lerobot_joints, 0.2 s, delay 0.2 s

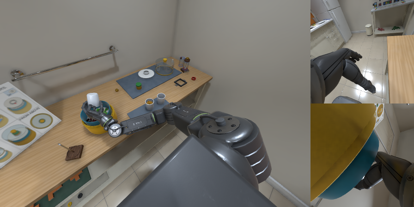R joints 45 25 -80 92 -71 -57 27, 609 -34 171, 90 -36 25, 31 92 23, 50, tips 13 7 105, 20 71 105, 5 70 106, -8 36 47, -18 35 43. L joints -40 142 11 140 -99 76 34, 340 361 151, 36 20 -91, 59 -81 5, 81, tips 13 10 103, 18 -89 104, 3 -90 105, -11 -90 102, -24 -88 86. Torso joints 741. Base. Head -40 49. Camera 114 -49 589, 50 -43 -75, -64 -77 0
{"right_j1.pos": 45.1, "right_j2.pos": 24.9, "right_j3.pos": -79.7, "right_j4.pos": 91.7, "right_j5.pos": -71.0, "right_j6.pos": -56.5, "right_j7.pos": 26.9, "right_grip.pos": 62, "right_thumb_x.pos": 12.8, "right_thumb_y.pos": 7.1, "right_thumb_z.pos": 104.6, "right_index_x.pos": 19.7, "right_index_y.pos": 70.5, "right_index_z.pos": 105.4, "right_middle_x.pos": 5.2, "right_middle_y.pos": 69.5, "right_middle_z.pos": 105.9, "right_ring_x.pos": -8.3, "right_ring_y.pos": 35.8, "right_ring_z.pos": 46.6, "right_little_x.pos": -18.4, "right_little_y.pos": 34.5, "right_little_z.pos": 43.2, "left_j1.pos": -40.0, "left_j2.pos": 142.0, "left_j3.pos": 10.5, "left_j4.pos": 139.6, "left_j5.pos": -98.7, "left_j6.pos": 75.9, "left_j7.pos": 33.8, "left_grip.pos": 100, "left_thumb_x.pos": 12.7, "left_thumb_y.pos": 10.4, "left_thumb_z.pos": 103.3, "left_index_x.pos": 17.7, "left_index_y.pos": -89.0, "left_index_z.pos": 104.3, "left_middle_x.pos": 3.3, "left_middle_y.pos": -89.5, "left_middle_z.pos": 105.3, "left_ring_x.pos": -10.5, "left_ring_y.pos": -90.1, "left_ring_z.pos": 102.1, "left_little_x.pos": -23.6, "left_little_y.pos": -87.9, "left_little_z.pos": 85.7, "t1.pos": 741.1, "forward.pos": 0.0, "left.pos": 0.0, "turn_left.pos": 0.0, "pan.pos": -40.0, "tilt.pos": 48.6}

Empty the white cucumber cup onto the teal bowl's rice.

{"right_j1.pos": 45.6, "right_j2.pos": 26.5, "right_j3.pos": -71.8, "right_j4.pos": 98.4, "right_j5.pos": -51.7, "right_j6.pos": -53.9, "right_j7.pos": 26.4, "right_grip.pos": 44, "right_thumb_x.pos": 12.9, "right_thumb_y.pos": 29.0, "right_thumb_z.pos": 101.7, "right_index_x.pos": 19.5, "right_index_y.pos": 59.8, "right_index_z.pos": 104.5, "right_middle_x.pos": 5.0, "right_middle_y.pos": 59.1, "right_middle_z.pos": 104.2, "right_ring_x.pos": -8.4, "right_ring_y.pos": 35.1, "right_ring_z.pos": 47.0, "right_little_x.pos": -18.1, "right_little_y.pos": 34.5, "right_little_z.pos": 43.2, "left_j1.pos": -40.0, "left_j2.pos": 142.0, "left_j3.pos": 10.5, "left_j4.pos": 139.6, "left_j5.pos": -98.7, "left_j6.pos": 75.9, "left_j7.pos": 33.8, "left_grip.pos": 100, "left_thumb_x.pos": 12.6, "left_thumb_y.pos": 10.3, "left_thumb_z.pos": 103.3, "left_index_x.pos": 17.8, "left_index_y.pos": -89.0, "left_index_z.pos": 104.3, "left_middle_x.pos": 3.3, "left_middle_y.pos": -89.5, "left_middle_z.pos": 105.3, "left_ring_x.pos": -10.6, "left_ring_y.pos": -90.1, "left_ring_z.pos": 102.1, "left_little_x.pos": -23.6, "left_little_y.pos": -87.9, "left_little_z.pos": 85.7, "t1.pos": 741.1, "forward.pos": 0.2, "left.pos": -0.2, "turn_left.pos": 0.0, "pan.pos": -40.0, "tilt.pos": 48.6}
